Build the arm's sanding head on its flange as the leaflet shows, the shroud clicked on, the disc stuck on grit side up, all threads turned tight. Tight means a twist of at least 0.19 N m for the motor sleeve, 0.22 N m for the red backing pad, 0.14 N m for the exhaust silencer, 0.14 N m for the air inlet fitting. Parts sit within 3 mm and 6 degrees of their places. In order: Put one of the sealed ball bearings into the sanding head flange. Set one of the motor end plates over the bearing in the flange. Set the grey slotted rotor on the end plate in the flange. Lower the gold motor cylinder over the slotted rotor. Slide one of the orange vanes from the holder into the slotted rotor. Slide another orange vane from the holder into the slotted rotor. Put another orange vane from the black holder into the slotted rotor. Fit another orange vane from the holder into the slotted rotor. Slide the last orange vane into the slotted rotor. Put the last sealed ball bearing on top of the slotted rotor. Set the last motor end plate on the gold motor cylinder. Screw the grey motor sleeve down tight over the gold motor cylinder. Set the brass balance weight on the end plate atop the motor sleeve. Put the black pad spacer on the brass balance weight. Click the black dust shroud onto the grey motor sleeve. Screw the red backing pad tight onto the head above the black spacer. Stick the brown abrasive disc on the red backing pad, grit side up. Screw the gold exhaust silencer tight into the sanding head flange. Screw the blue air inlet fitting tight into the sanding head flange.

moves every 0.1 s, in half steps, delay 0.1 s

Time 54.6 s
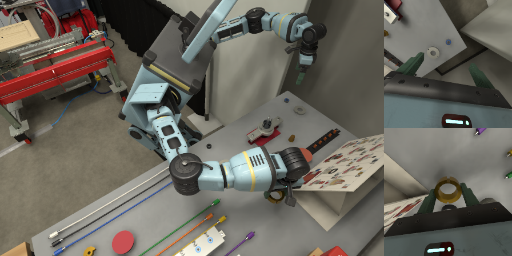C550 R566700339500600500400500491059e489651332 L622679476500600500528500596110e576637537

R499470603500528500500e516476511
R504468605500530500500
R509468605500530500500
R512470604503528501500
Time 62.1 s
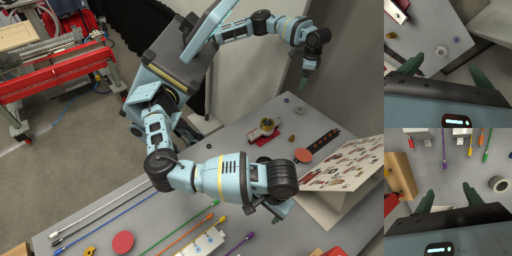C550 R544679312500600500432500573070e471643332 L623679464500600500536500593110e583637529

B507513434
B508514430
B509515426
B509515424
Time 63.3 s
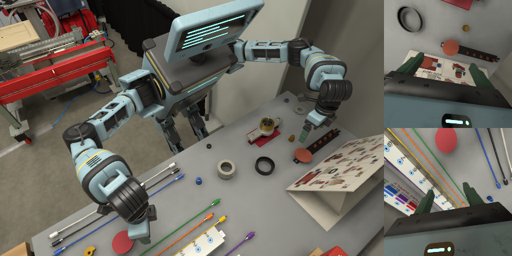C550 R456679303500600500484500599070e406643360 L606679386500600500582500557110e608637462

hold
hold
hold
hold
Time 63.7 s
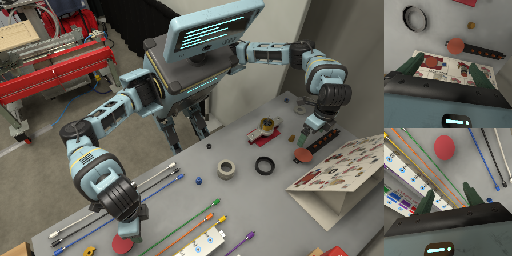C550 R452679304500600500486500599070e404643362 L604679383500600500583500555110e609637459

hold
L517522511500500500460
L536544522500500500460
L548558529500500500460
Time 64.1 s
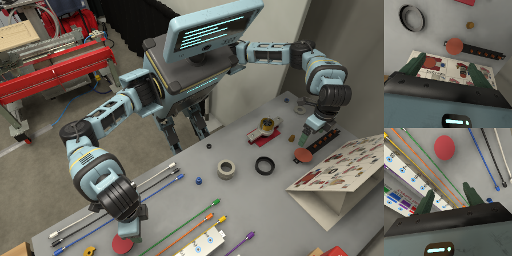C550 R452679304500600500486500599070e404643362 L606681383501600500583500555103e610638460

L556566532500500500460
L557570533502502501460
L557568533502502501460e523532534
L557566533500500500472e522528533
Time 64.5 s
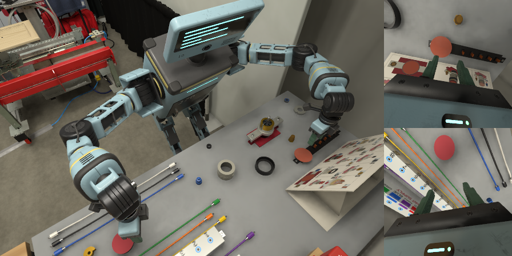C550 R452679304500600500486500599070e404643362 L619696391500600500584500555038e616646467

L553564533e518526531
L539548524
L528534516
L516518508
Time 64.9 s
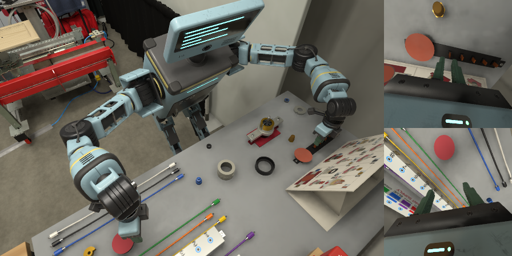C550 R452679304500600500486500599070e404643362 L629709397500600500584500555017e620651473

L506508505
hold
hold
hold
L497518496
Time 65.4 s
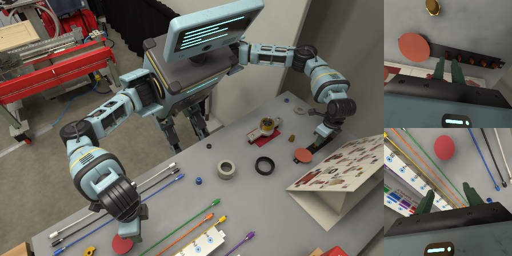C550 R452679304500600500486500599070e404643362 L631710398500600500584500555017e621653475

L494534495499500502500
L496526496
hold
hold
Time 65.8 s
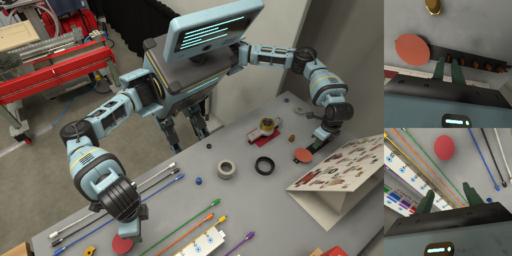C550 R452679304500600500486500599070e404643362 L630715397499600500584501555017e621655474

L500500500500500500483
L500500500
hold
hold
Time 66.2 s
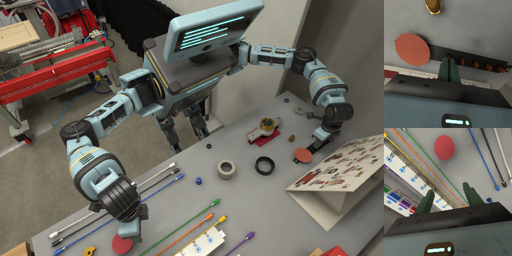C550 R452679304500600500486500599070e404643362 L630715397499600500584501555002e621655474

hold
hold
L500480500
L497458501
L479438505500502500500
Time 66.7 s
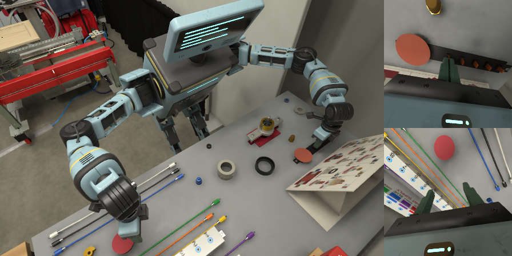C550 R452679304500600500486500599070e404643362 L630714397499600500584501555002e621655474

L460430513500504500500e501464516
L438432521500508500500e503462521
L424442527502512501500e503468526
L418446531502514501500e502472523
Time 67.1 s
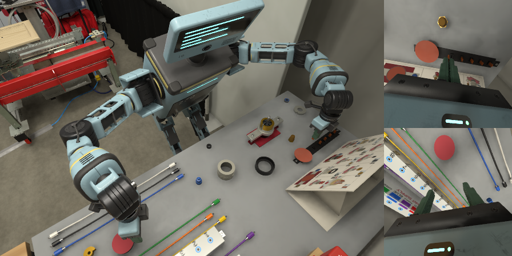C550 R452679304500600500486500599070e404643362 L622699400500600499585501552002e621648478

L419448529501516503500e500474518
L419448529501516503500e498476513
L417448528502516501500e495472506
L413456531502516501500e494474504
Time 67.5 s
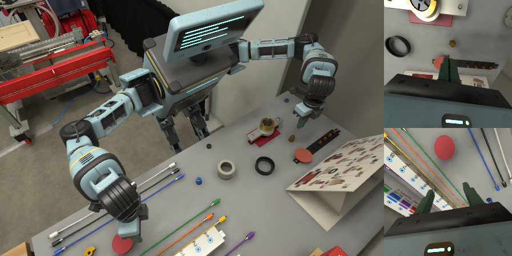C550 R452679304500600500486500599070e404643362 L604687407499600500591501542002e621641482

L411466530500514500500e493476501
L413488531500514500500
L419510529501514503500
L451528518501510503500
